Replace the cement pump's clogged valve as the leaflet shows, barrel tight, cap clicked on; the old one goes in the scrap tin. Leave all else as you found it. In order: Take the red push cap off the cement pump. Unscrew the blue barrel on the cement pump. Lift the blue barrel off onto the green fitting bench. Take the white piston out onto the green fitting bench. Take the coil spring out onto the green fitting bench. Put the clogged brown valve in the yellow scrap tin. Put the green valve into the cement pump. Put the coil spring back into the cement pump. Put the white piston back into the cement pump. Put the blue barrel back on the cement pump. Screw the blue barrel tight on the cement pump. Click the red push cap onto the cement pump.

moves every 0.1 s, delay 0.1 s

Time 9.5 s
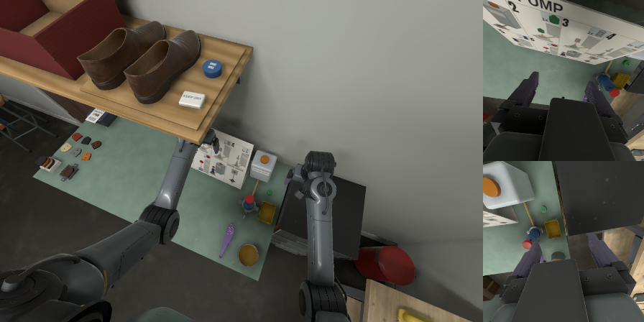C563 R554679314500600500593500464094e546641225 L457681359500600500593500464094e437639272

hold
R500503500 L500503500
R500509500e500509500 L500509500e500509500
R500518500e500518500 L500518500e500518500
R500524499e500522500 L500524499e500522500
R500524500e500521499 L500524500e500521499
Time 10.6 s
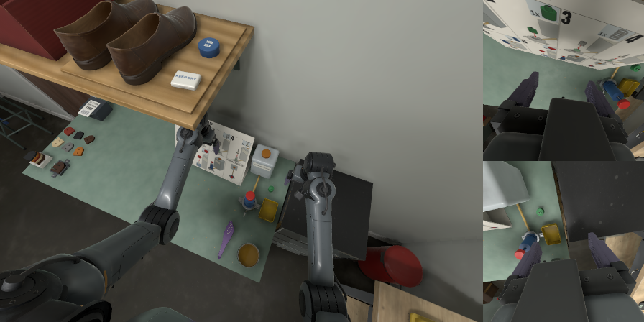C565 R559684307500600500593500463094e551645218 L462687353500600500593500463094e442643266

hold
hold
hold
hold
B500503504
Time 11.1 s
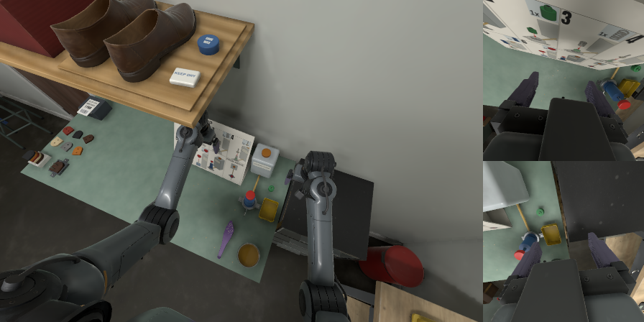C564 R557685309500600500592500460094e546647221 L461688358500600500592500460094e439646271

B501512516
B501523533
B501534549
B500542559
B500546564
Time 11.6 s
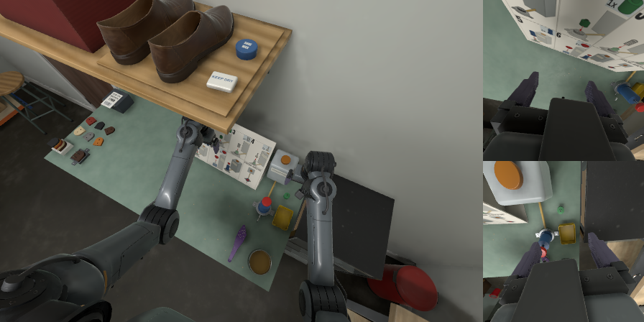C564 R553682313500600500594500466094e550644222 L454684356500600500594500466094e440643268

B500545563
B501541558
B501533548
B500523533
B500511516
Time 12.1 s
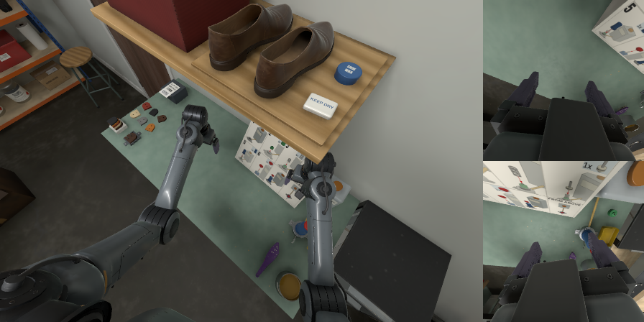C565 R554682307500600500593500464094e549644216 L457684352500600500593500464094e440643264

hold
hold
hold
hold
hold
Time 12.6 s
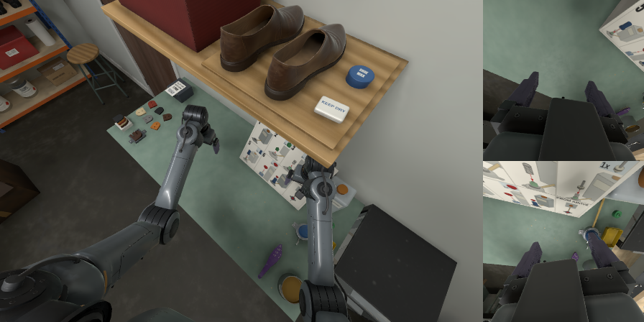C563 R558680315500600500593500462094e549642226 L462682362500600500592500462094e441640275

hold
R504501491500501500466
R508502480500503500500
R513504469500504500500
R517505462500505500500
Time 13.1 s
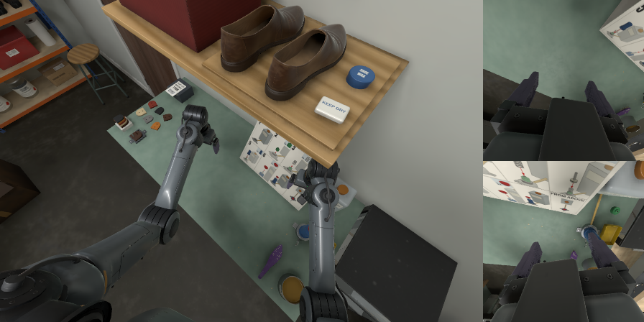C563 R561680309500600500591500459094e549644222 L462682362500600500592500462094e441640275

R519507458499506500500e495511464
R519508457499506500500e491509464
R517510459500506500500e492508465
R516512463500505500500
R511513475499504500500
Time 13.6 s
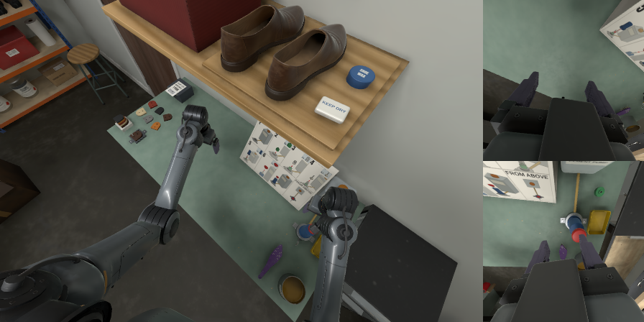C563 R571685284500600501586500449060e546650199 L462682362500600500592500462094e441640275

R506513487499503500500
R502511495
R500509499
R500506500
R500504500
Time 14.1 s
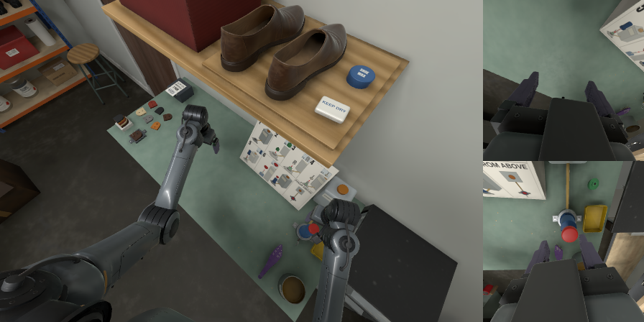C563 R573691281500600500585500447060e545650196 L462682362500600500592500462094e441640275

R500502500
hold
hold
R502504492
R504510486
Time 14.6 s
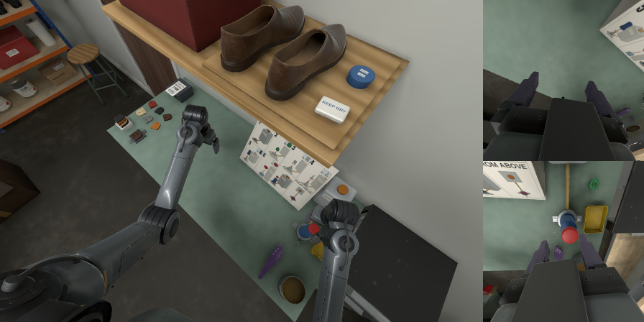C563 R573691281500600500585500447060e545650196 L462682362500600500592500462094e441640275

R504519488
R502524495
R500521498
R500515499500501500489
R500509500
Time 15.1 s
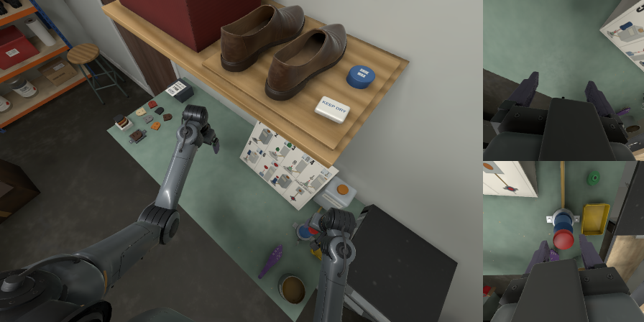C563 R574702276500600500585500447060e545650191 L462682362500600500592500462094e441640275

R500505501
hold
R500501500
R500500500501500500481
hold
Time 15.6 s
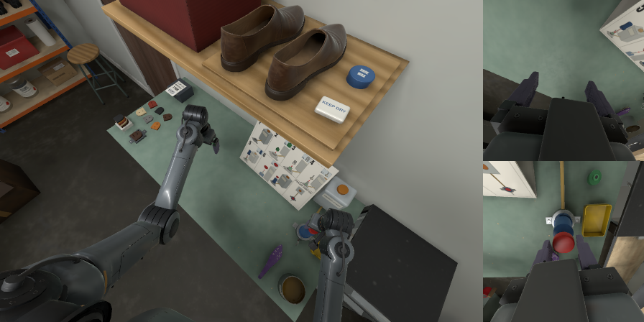C563 R574704276500600500584500446042e545650191 L462682362500600500592500462094e441640275

hold
hold
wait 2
R500496500
R500490500
R497485502499502500500
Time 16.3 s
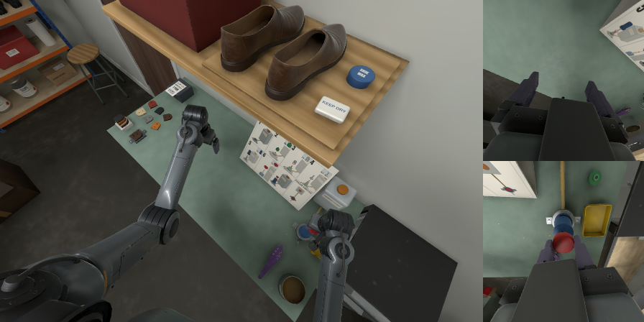C563 R574703276500600501584500446040e544650190 L462682362500600500592500462094e441640275

R492483504499506500500
R478494511500511500500
R465508518500515500500
R459517521500516500500
R460521521500517500500
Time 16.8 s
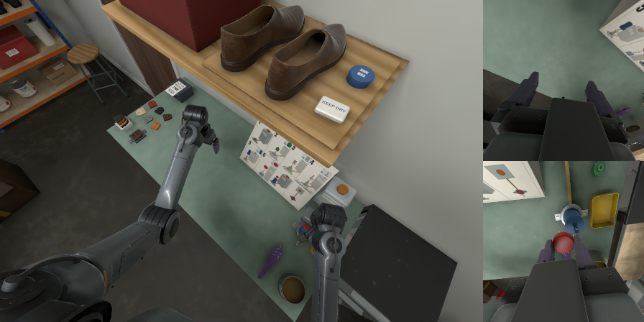C563 R565699281500600500575500433040e546650193 L462682362500600500592500462094e441640275

R462525520501518500500
R463527520501517500500
R464530518500517500500
R467533517501517501500
R472537514501517501500
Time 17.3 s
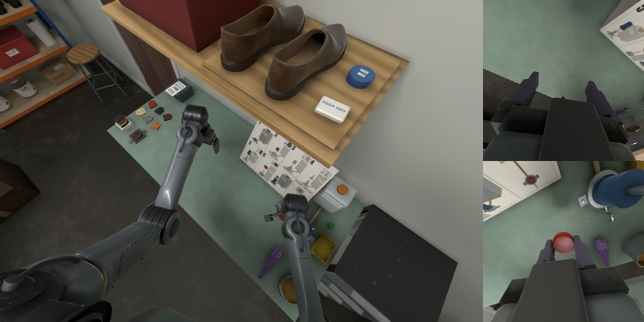C563 R544714292501600499549499413040e545649203 L462682362500600500592500462094e441640275

R478538511500516500500
R487533507500513500500
R494526503501509500500
R498518500501505500500
R499511500e502499503
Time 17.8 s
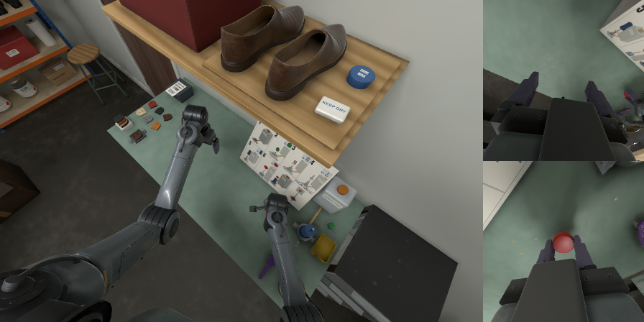C563 R534733298500600500524500403040e536646213 L462682362500600500592500462094e441640275

R501506501500501500500e505500502
R502504500e504500501
hold
hold
hold
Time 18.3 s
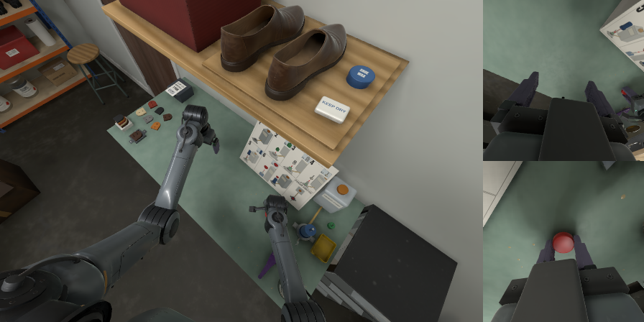C563 R534736298500600500521500402040e538646215 L462682362500600500592500462094e441640275

R499500500500500500511
hold
hold
hold
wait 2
R500493500500500500515
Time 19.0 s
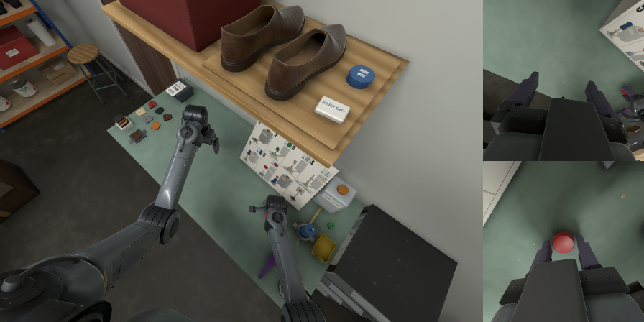C563 R534736298500600500521500402051e537646215 L462682362500600500592500462094e441640275

R501481500
R504468498500499500500
R508456496
R515452492
R523453489500499500500
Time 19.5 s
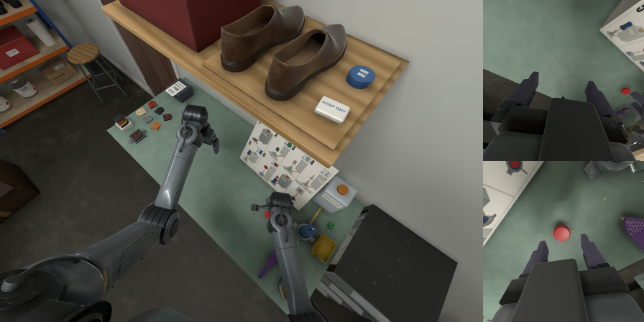C563 R536720297500600501522501403066e540648209 L462682362500600500592500462094e441640275

R531459484
R538466481499499500500
R543476478499498500500
R548485476
R549497475499499499500
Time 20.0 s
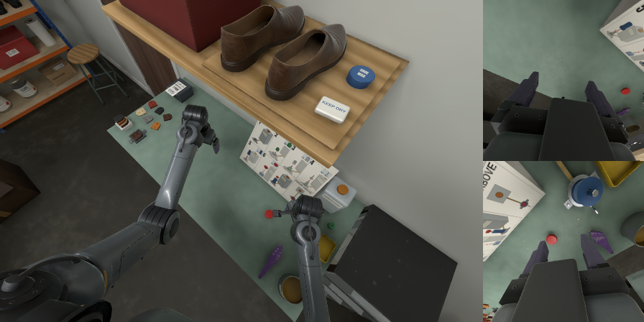C563 R556701286500600501525501403066e548650197 L462682362500600500592500462094e441640275

R546510477
R536521482500499500500
R520528489
R508529496
R503524499
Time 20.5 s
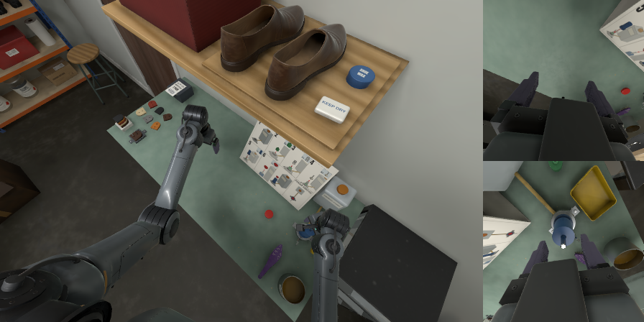C563 R574710277499600500526500404066e546650191 L462682362500600500592500462094e441640275

R501517500500500499489
R499511500
R499506501
hold
R500500500
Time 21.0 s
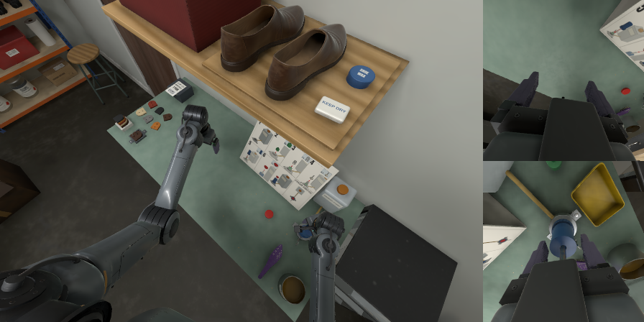C563 R574717277500600500527500404066e545650192 L462682362500600500592500462094e441640275

hold
hold
R500500500500500500475
hold
hold
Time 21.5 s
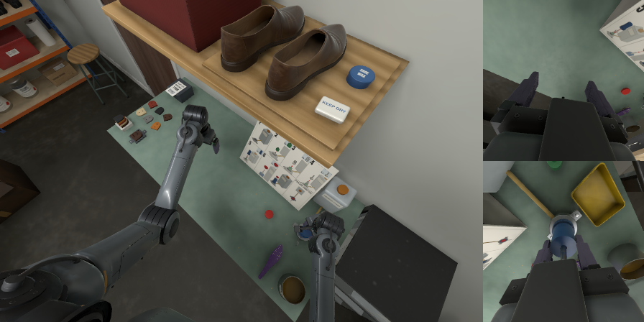C563 R574717277500600500527500404047e545650192 L462682362500600500592500462094e441640275

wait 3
R500500499500476500500
R500500499500453500500
R501500499500445500500
R501500499500445500500
R501500500500445500500
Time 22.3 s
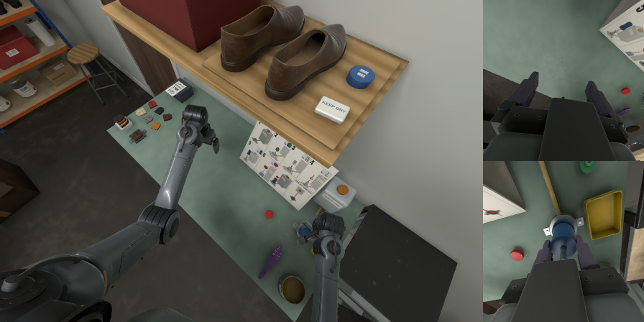C563 R574717277500600500573500432047e546650191 L462682362500600500592500462094e441640275

R500500500500445500500
R500500500500445499500
R500500501500445499500
R500500501500446500500
R500500501500446500500
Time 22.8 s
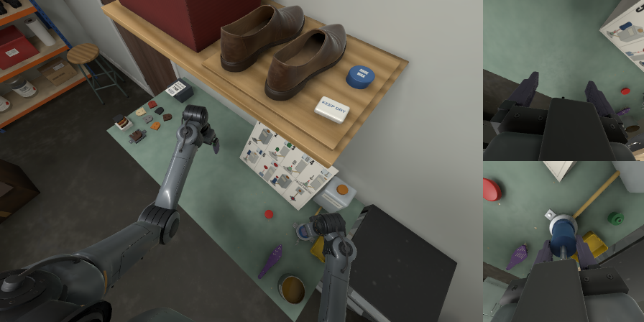C563 R575717276500600500595500530047e549650193 L462682362500600500592500462094e441640275

R499500501500446500500
R499500501501446500500e519497510
R499500501501445500500
R499500501501446499500
R499500501501446499500e518497505
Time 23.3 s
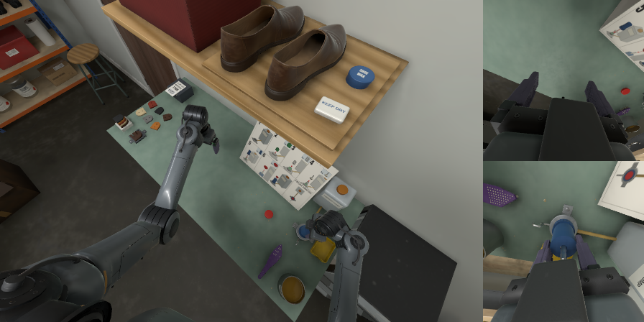C563 R575717277499600500521501598047e557649198 L462682362500600500592500462094e441640275

R498500501500446500500e506499502
R498500500500446500500e501499500
R498500500500445501500e509498502
R498500500500446501500
R498500500500446500500e528492505
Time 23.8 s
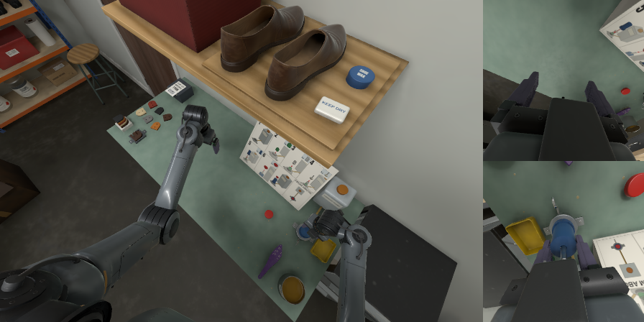C563 R575717277500600500426500567047e563648200 L462682362500600500592500462094e441640275

R498500500500446500500
R498500500500446500500e529489504
R498500500500446500500
R499500499500446500500e523489504
R499500500500446500500e526487506
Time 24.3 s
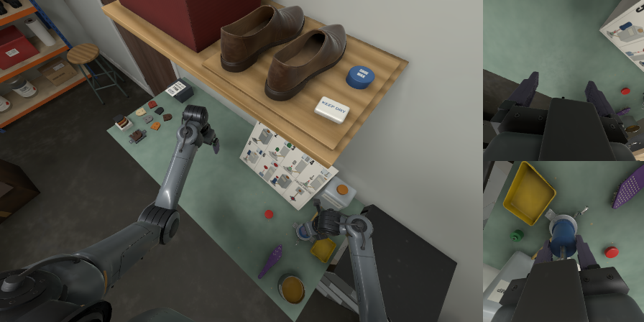C563 R574717277500600500405500470047e579642203 L462682362500600500592500462094e441640275

R498500500500446500500e537477512
R498500500500446500500e542468517
R499500500500448500500e538466520
R499500500500461500500e526473517
R499500500500475500500e519476517
